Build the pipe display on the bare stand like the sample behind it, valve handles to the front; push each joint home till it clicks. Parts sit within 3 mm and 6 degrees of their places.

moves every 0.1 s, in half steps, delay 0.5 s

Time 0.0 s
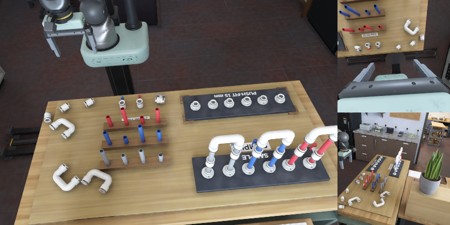C553 R421632413500600500400500492110e415551501

hold
B500504500
B500513500
B500526500
B500538500
B500549500
B500556500
B500561500
B500563500
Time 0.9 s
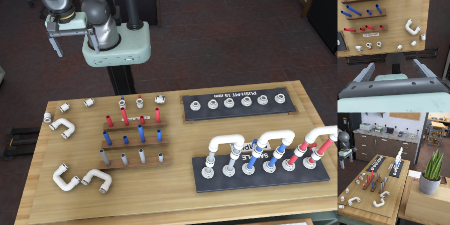C553 R426632414500600500400500492110e421551501

B500561500
B500557500
B500550500
B500541500
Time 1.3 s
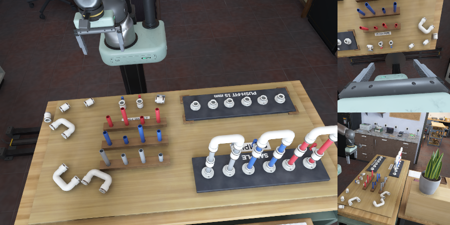C553 R450632415500600500400500492110e445552503

B500531500
B500518500
hold
hold
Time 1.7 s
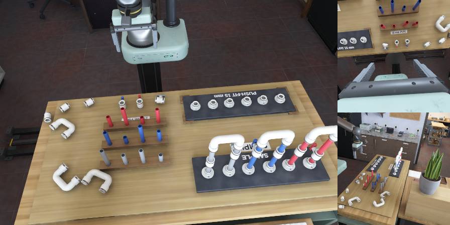C553 R476632417500600500400500492110e470551505

hold
hold
hold
R496498491500496500500
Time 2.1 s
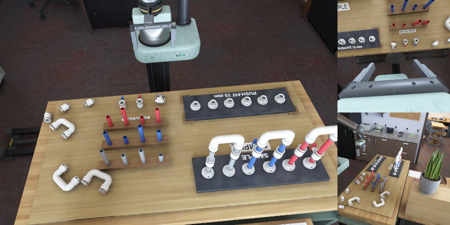C553 R485632418500600500400500492110e479552506

R492498482500492500460
R484508466500484500460
R480522453500476500460
R476546444500470500460
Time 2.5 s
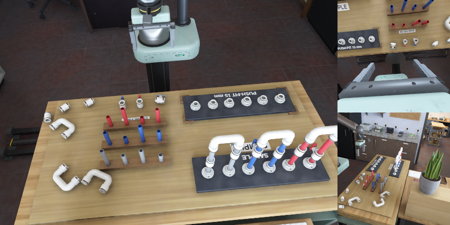C553 R484632418500600500400500492110e479551506

R474566443500464500465
R475582445500462500500
R479588447500462500500
R479590450498462499500
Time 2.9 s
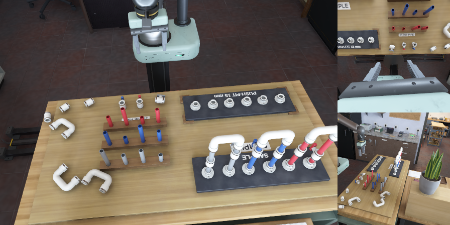C553 R481634411500600500402500480065e477552498

R479590450498462499500
R479590452497462501500
R480588453499466502500
R483576464500472500500
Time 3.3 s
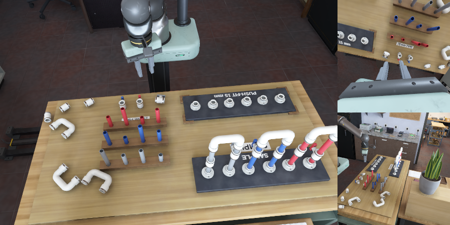C553 R476651399500600501411501454030e474556481

R489562474498480499500
R494540485497490501500
R497522494499496502500
R498508499500498500500
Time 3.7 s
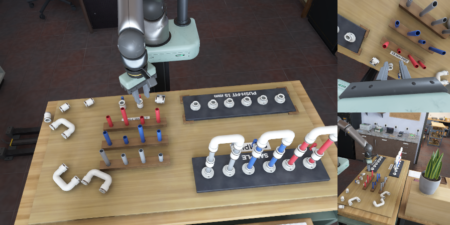C553 R471670389500600501427500431030e470563464

R500502500
hold
hold
hold
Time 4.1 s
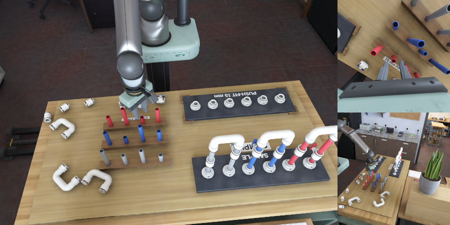C553 R469680385500600500435500424030e468567457

R502510501
R502522501
R502534501
R502540501
R502534501
